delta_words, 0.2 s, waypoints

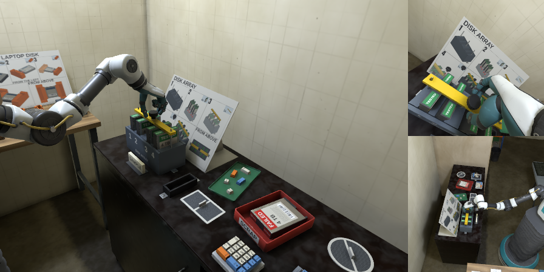R -175 439 959, 0 100 -1, 76 0 65, 42, tips 15 18 124, 24 75 125, 6 75 125, -9 40 62, -22 41 57. Base. Camera 638, 3 48 87, 100 -6 0

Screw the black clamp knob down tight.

R away 1 ccw 49 close 1t500501500i500499500m500500500r499500504l500499502 B500500500
